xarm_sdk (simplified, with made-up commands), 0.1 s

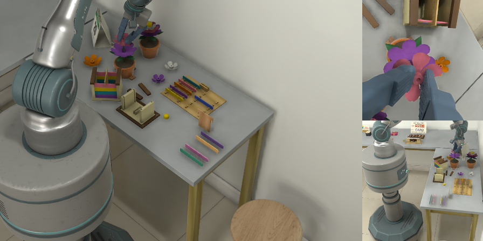R 459 373 810, -24 25 -94, -61 72 34, 13. Camera -303 -1030 2058, 41 56 -72, 82 -57 3
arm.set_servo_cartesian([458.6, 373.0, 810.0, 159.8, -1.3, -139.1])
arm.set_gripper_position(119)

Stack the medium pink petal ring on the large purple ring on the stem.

arm.set_servo_cartesian([457.5, 374.2, 808.9, 159.6, -1.2, -139.2])
arm.set_gripper_position(103)
